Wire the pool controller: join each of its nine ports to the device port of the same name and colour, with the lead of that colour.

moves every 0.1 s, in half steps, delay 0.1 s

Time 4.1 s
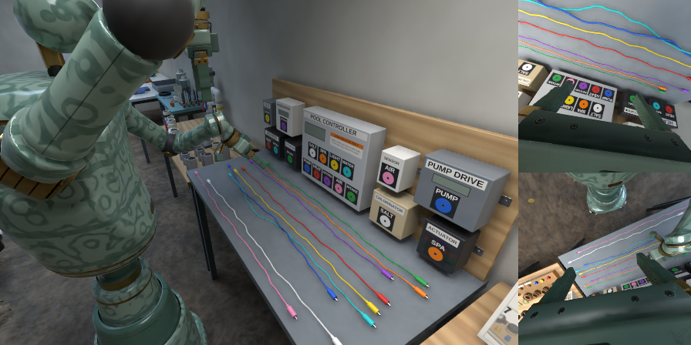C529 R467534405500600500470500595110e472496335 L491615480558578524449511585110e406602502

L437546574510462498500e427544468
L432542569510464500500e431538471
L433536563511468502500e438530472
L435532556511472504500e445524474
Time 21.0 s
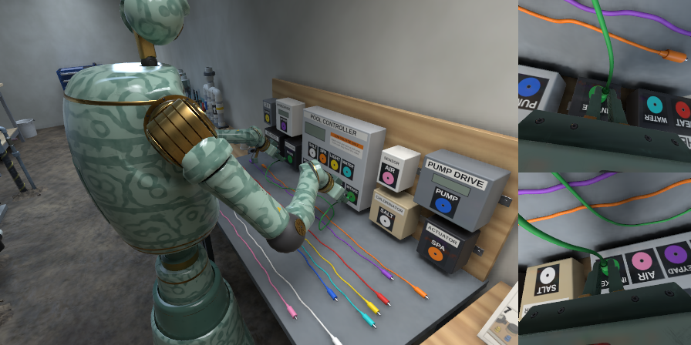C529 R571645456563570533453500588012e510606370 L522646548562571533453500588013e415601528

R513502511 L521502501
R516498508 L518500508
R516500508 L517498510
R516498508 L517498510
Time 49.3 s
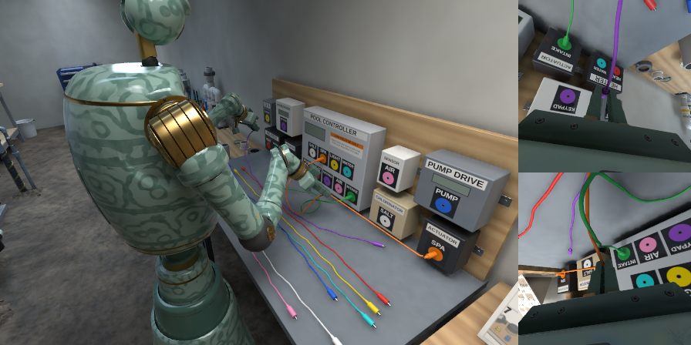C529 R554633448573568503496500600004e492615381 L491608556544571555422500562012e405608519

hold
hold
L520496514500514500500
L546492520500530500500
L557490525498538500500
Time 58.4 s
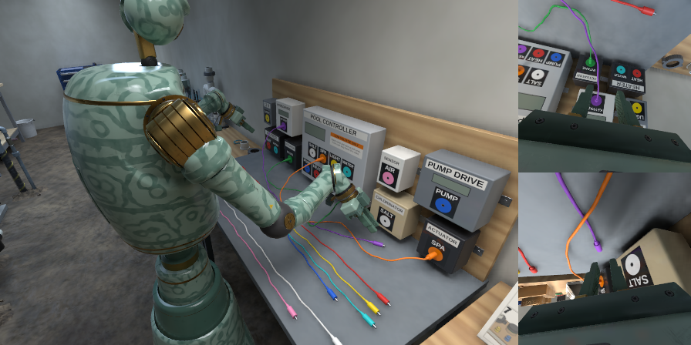C529 R587649420561572467549499587020e505607384 L485604544563571533453500588041e387600526

R498500499 L503498495
hold
L501498498
hold
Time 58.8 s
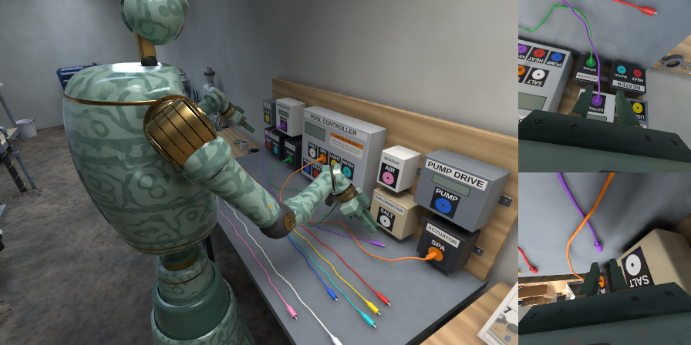C529 R587649420561572467549499587020e505607383 L486604543563571533453500588041e388600526

hold
R504514493500500498500
R511530485498500499500
R510538483498500499500
R509534488
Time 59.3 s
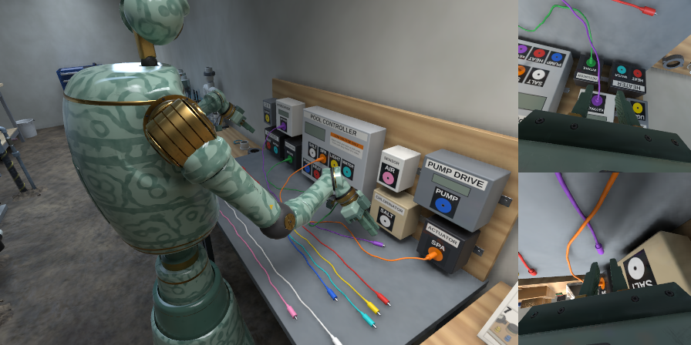C529 R588652418561572466549499587020e506607383 L486604543563571533453500588041e388600526

R504530493
R501524498500500500500
R498524500
R498522500
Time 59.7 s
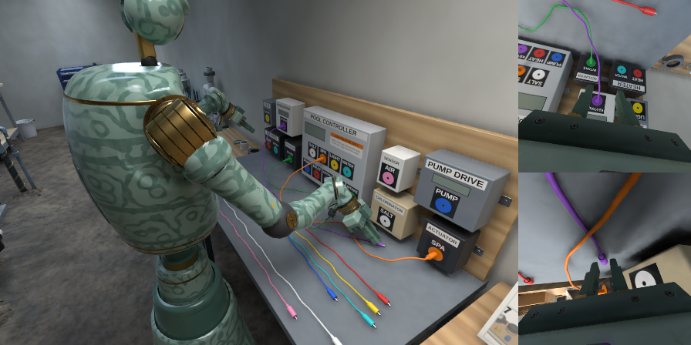C529 R589659416561571465549500587020e507607383 L486604543563571533453500588041e388600526

R500514500
R500504500
R500504500500500500500
R500504500500500500480
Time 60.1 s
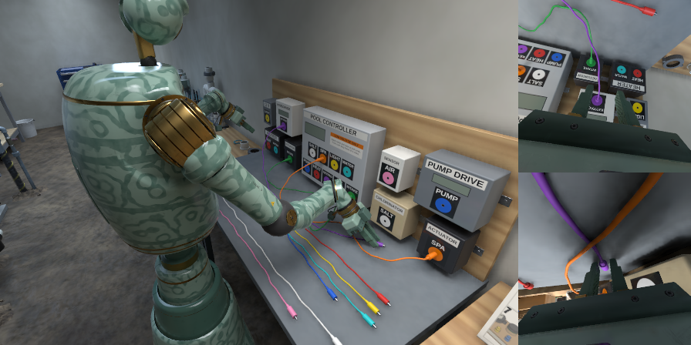C529 R589661416562571465549500587020e507606384 L486604543563571533453500588041e388600526

hold
hold
hold
R498500499
R490478502500494502500
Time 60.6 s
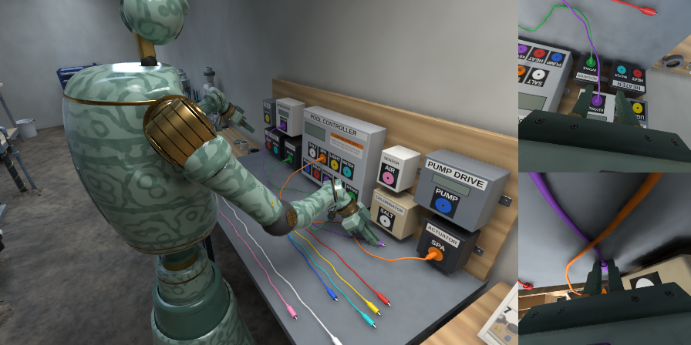C529 R589661417562571465549499587013e507606384 L486604543563571533453500588041e388600526

R481452508500486500500e488516466
R468434514502482500500e482520457
R455432519502478500500
R437438527502474500500
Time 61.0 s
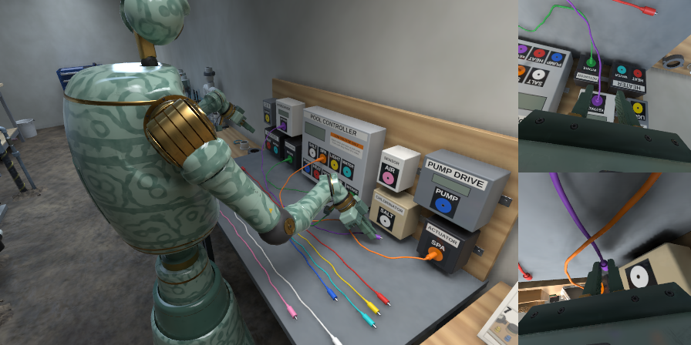C529 R585653418564571471542499591013e504609378 L486604543563571533453500588041e388600526

R421446533502472500500
R413450541502468500500
R413452551504468499500e465516482
R419458564504466499500e474510496
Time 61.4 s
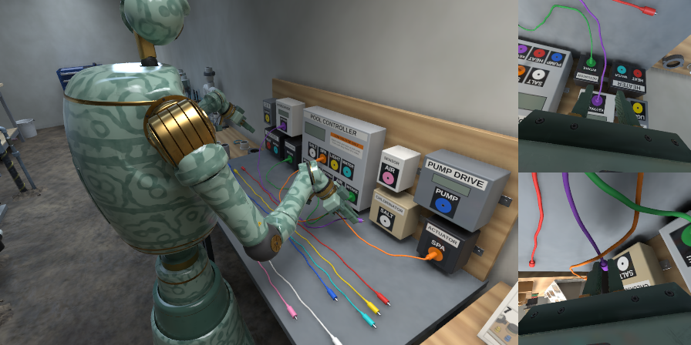C529 R572643424568571484525497597013e495615371 L486604543563571533453500588041e388600526

R424464578504466499500e482506510
R432470588502466500500e489502525
R441474596502466500500e498498533
R448482603504466501500e507494539
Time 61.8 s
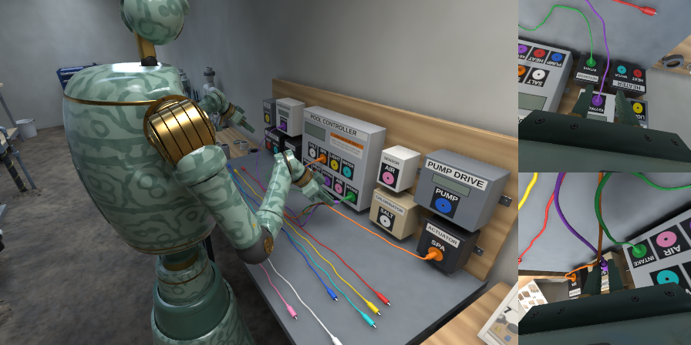C529 R554634441571571505498495600013e491616373 L486604543563571533453500588041e388600526

R458488602504466501500e516490539
R476500598504466501500e527484537
R493512594504468501500e536478532
R515526583504472501500e545474526
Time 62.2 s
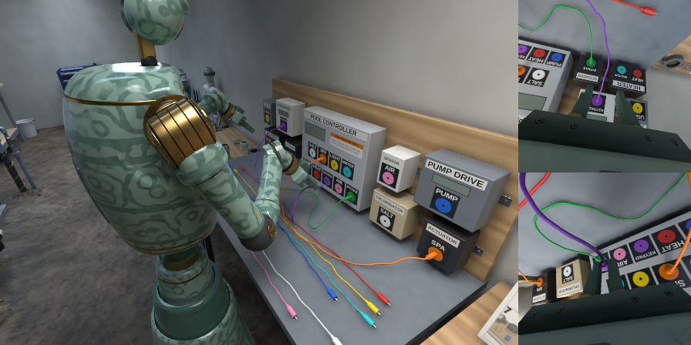C529 R545631462567570523474493596013e494614381 L486604543563571533453500588041e388600526

R531534569502474501500e546470520
R540540554502478501500e545470516
R543536543502482501500
R530524524502490501500
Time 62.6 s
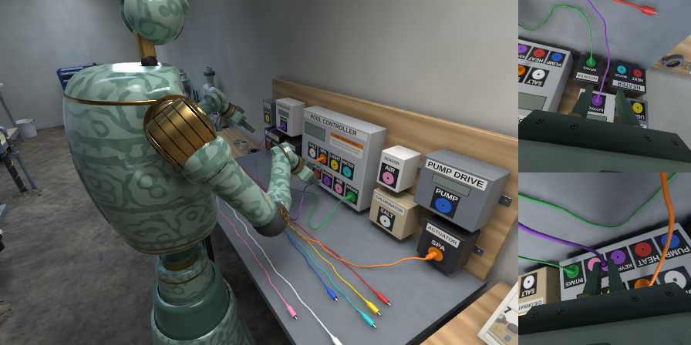C529 R550638478561570536457491590013e503608387 L486604543563571533453500588041e388600526

hold
hold
R501498498
R502502501
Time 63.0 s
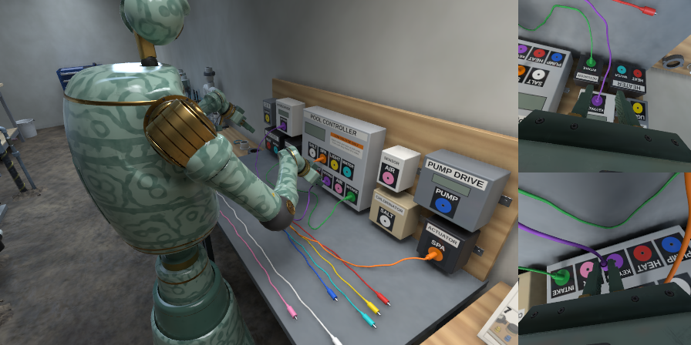C529 R554641481559570540453490587013e506606388 L486604543563571533453500588041e388600526

R501508514
R502516524
R503518530
R504516528
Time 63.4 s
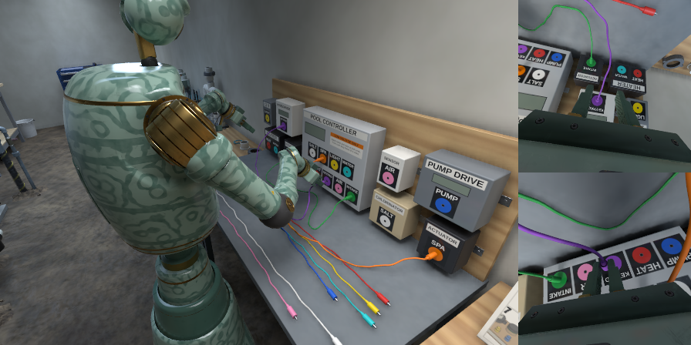C529 R554643484559570540453490588013e505605391 L486604543563571533453500588041e388600526

R509508522
R515502513
R517500510
R516500508
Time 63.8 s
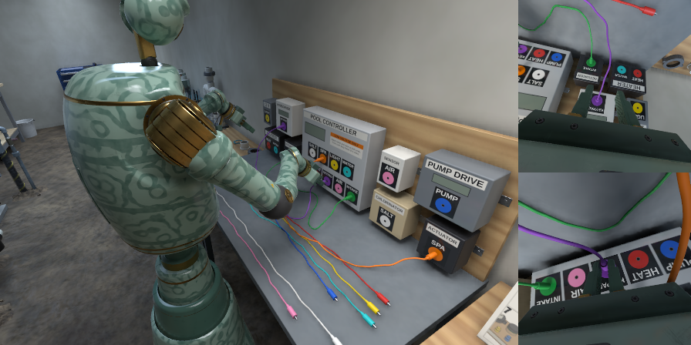C529 R557645488559570540453490588013e506603397 L486604543563571533453500588041e388600526

R516498508
R519500510500500500510
R518500508502500500507
R507502503
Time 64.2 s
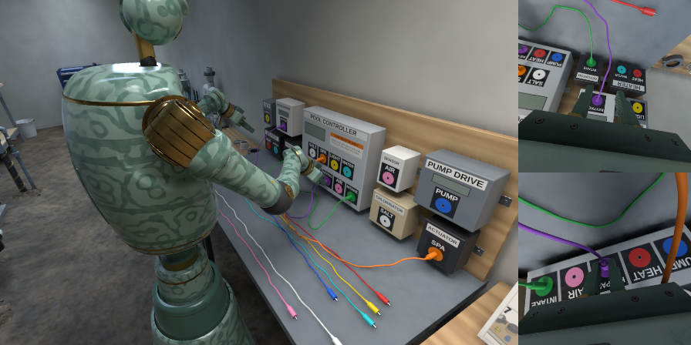C529 R559645490559571539453490588023e507601399 L486604543563571533453500588041e388600526

R488502493
R474506486
R467510483
R468510485e489516480
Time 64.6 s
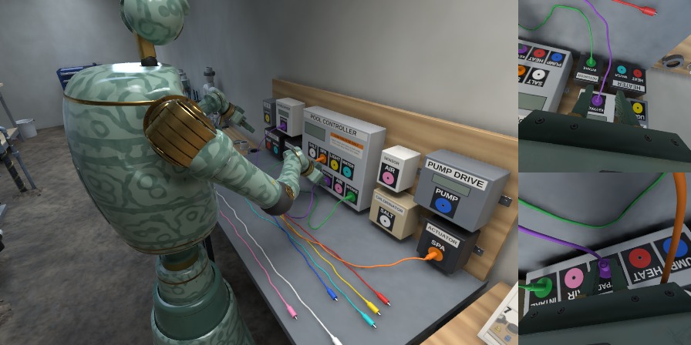C529 R558646489559570540453490587020e506602398 L486604543563571533453500588041e388600526

R479506489
hold
hold
R500500500500500500490
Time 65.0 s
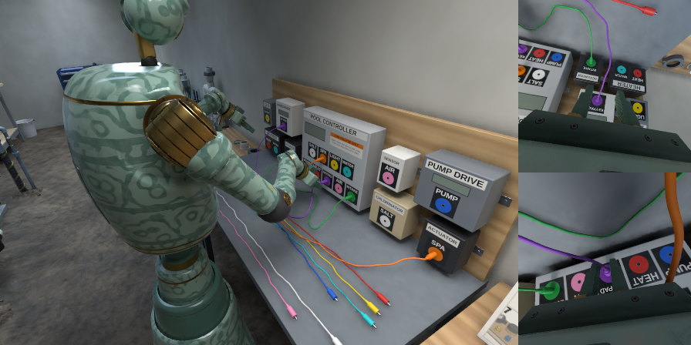C529 R554647487559570540453490588020e504604395 L486604543563571533453500588041e388600526

hold
hold
hold
R500500502
R505500505
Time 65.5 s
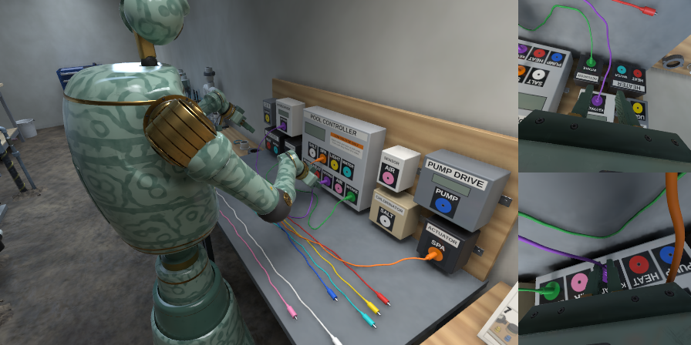C529 R554648487559570540453490588009e504604395 L486604543563571533453500588041e388600526

R512498505
R516498507
R518498508
R525498511500502498500
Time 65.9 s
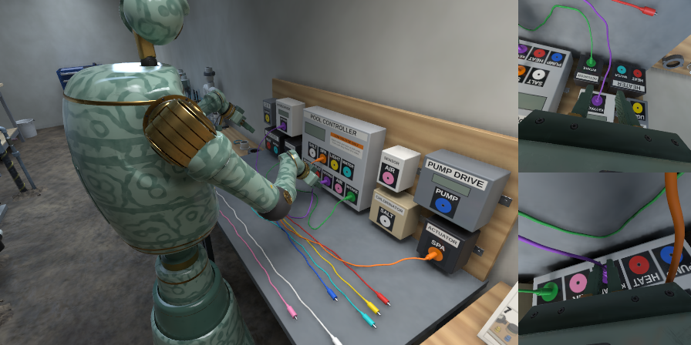C529 R555648488558571540453490587010e505604396 L486604543563571533453500588041e388600526

R525498511
R525496511
hold
R525496511
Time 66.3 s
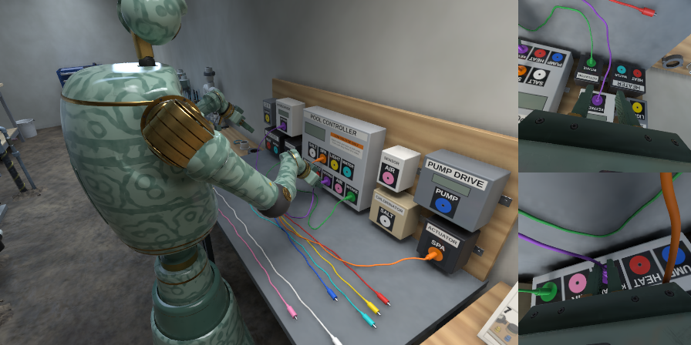C529 R555648488558572539453490588010e505602398 L485604543563570533453500588041e388600526

hold
R525496511503500495490
hold
hold
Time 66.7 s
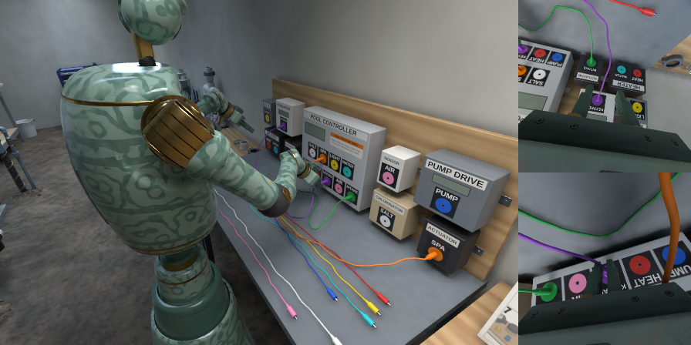C529 R555648488558572539453490588008e505602398 L485604543563570533453500588041e388600526

hold
R523496511
R512496505
R500496500
R496498499
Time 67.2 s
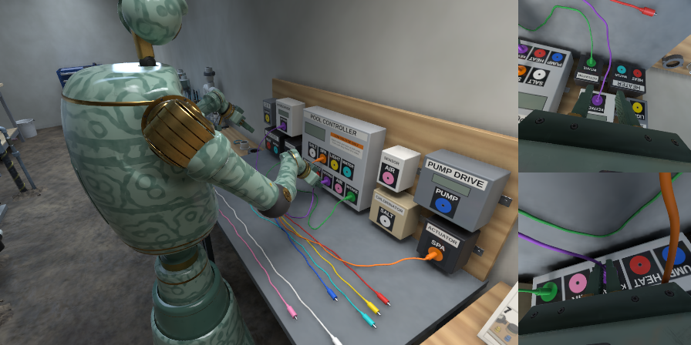C529 R555648488558571539453490588007e505603397 L485604543563571533453500588041e388600526

hold
hold
hold
R496496499500500500510
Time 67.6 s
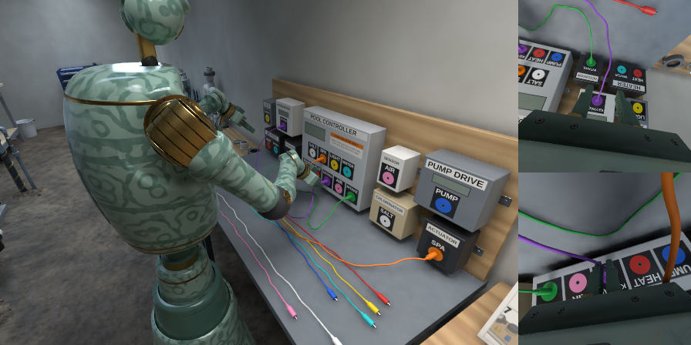C529 R555648488560570539453490588007e504604397 L486604543563571533453500588041e388600526

R496496499500500500508
hold
hold
R500496498500500500509 L500500500500498500480
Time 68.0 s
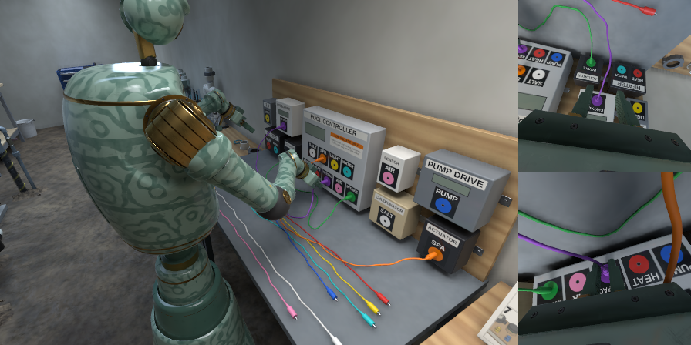C529 R555648488560570539453490588015e504604396 L486604543563571533453500588041e388600526

R485474489500504500500 L497510505500486500500e511518485
R474450477500510500500e490514486 L494518508500472500500e520528473
R481446453498522500497e483518481 L490524511502464500500
R496454431498532500500 L490524511502464500500
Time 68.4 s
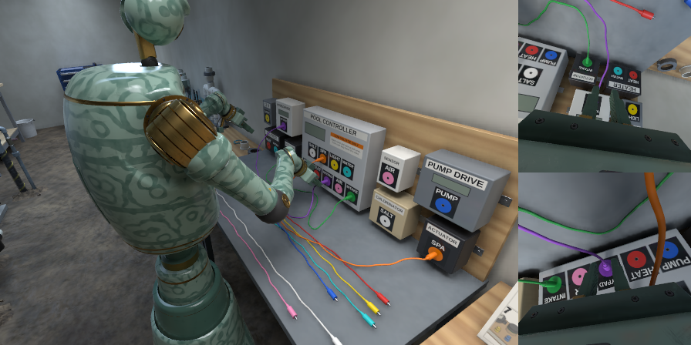C529 R553644487560570538455490589024e503606394 L486606544560571537447501585021e390603523

R502470413498536499500 L490526511500464502500
R504480404498538499500 L490524511500464502500
R504486396496540499500 L490524511502464500500
R503490390496540499500e462526468 L490524511502466500500
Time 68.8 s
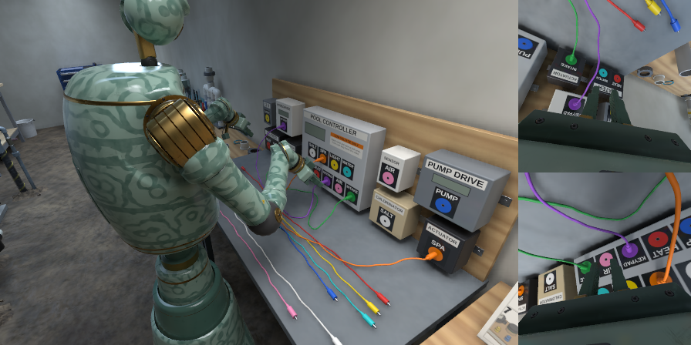C529 R551636472567570524475491596021e497611389 L484611547548571551427500568021e395610516

R504494388496540499500e465522465 L490526509500466502500
R510498387496540501500e465520467 L492526508500464502500
R516502385496540501500e466516471 L492524508500464500500
R520506384496540501500e470514470 L490524509502464500500
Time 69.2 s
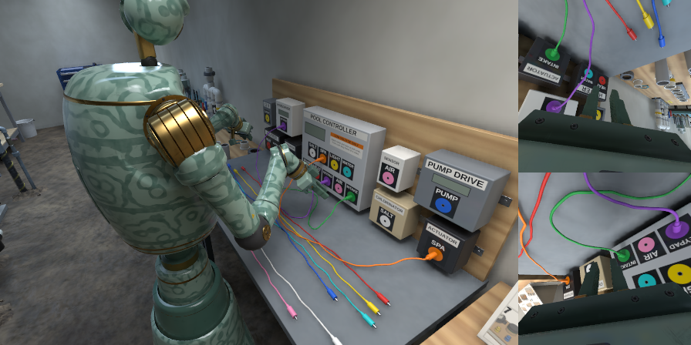C529 R553634446570571501506493600021e489616382 L482617549531571563410500544021e402614508

R522508386496540499500e477510473 L488524509502466500500
R524508385496540499500e482508476 L487524507500466500500
R527508387496540501500e489506478 L489526507500464500500
R527510387496540501500e493504481 L490528509502464501500
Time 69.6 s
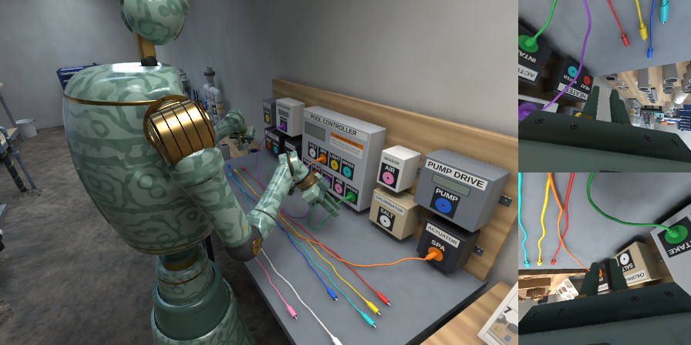C529 R558635423567571480534495594021e484618375 L479623551514571569402500520021e408617501

R528510391496540501500e498502484 L488530509502466501500
R530512392496540501500e503498485 L488534509500466500500
R530518394498540500500e509496488 L486540510500464500500
R531524398498540500500e515496486 L486544510500464500500
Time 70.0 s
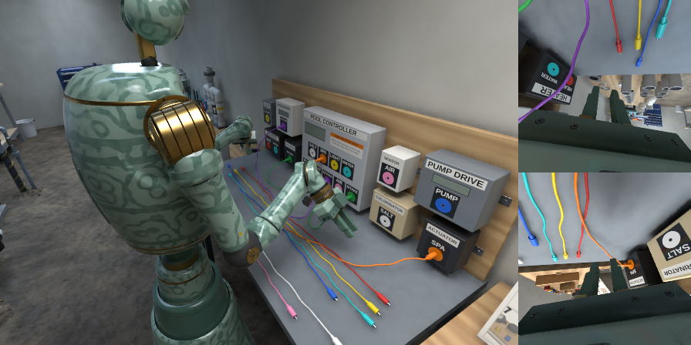C529 R564638400558571460559497581021e483619371 L477630554496571571400500494021e415619496

R532528402496538501500 L486548511500466500500
R532532402497538503500 L487554513502466500500
R530538402499538502500 L485562514502466500500
R526538412498534500500e532488486 L485560514500468500500
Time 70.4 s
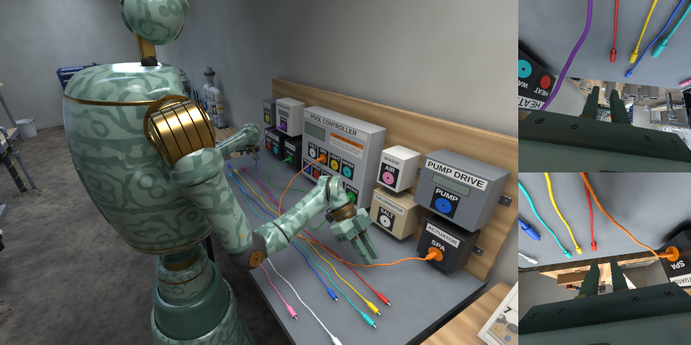C529 R571644378543571445579499561021e488618369 L474640556477571567405500468021e421618493

R516524445498522500500e523490486 L489538507500480500500
R506508480500508500500e511496493 L497512503500492500500
hold
hold
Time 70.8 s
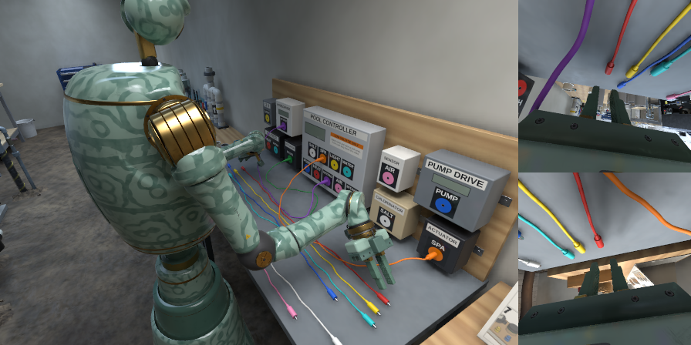C529 R575649366533571438589500546021e492616367 L472649558467571563412500453021e426617492

R498516500 L498516499500500500500
R496534499 L497534497
R496538499 L497540497500498500500e492500510
R496534501500498500500 L498534499
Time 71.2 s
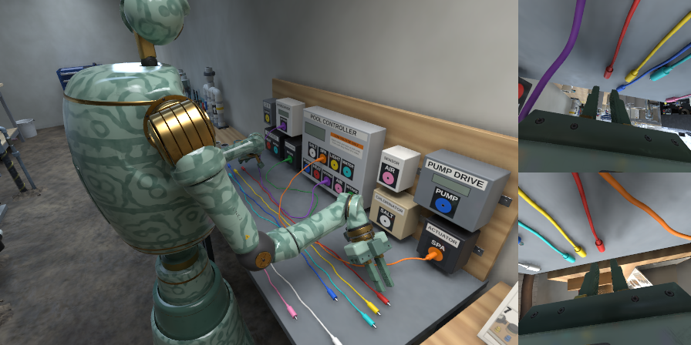C529 R574653366533571438588500547021e492616367 L472652558467571562412500453021e425618492

R498528500 L500530500
R498524500 L500526500
R500522500 L500522500
R500520500 L498520500
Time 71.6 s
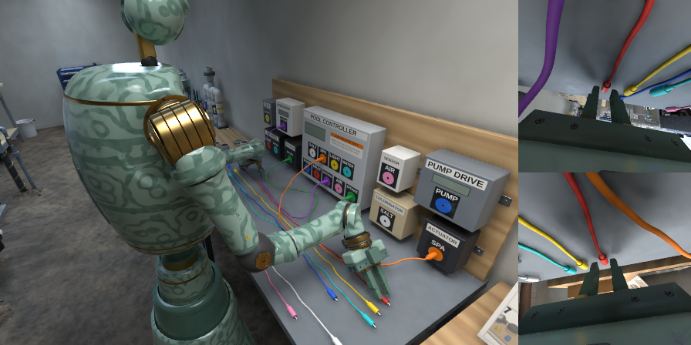C529 R574659366533571438588500547021e492616366 L472659558466571562412500452021e425617494

R500512500 L498512500
hold
hold
R500506500500500500479 L500506498498500500480
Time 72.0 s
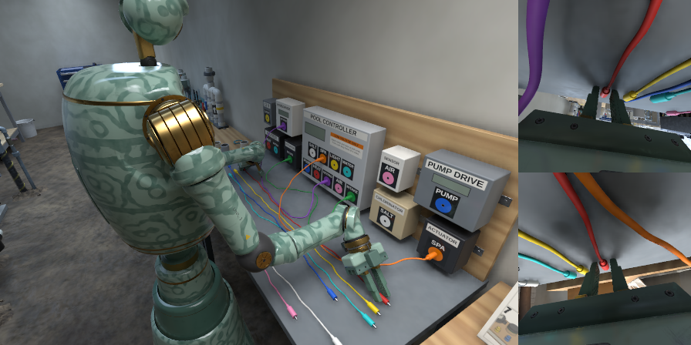C529 R574661366534571438588500547021e492616366 L472661558466571562412500452021e425617494

hold
R498506500500500502500
hold
R496502501 L498502499500502500500
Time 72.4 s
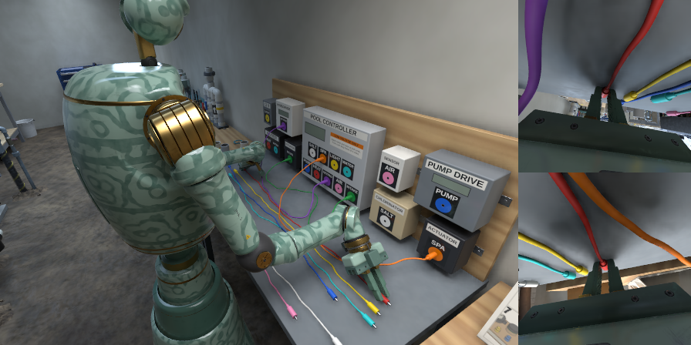C529 R574661366534570438588499547012e492616366 L472661558466571562412500452013e425617494

R494478508500492502500 L501484494498514500500
R488452519502484500500e478508485 L505462486498526500500
R482434535503478497500e472508486 L505450488500532500500
R474436554503474497500e468508495 L505452495500532500500
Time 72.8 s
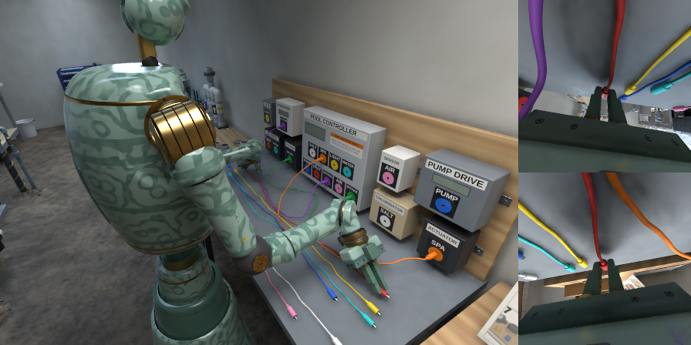C529 R573655369539571441584498554012e490617364 L473656556475571566407500464013e421618494

R467450578503470497500e466510504 L504458509500532500500
R463462595503466495500e469510509 L503462520500534500500
R461468604503464495500e472508511 L501468529500534500500
R459470604505464497500e478506513 L498472535500532500500
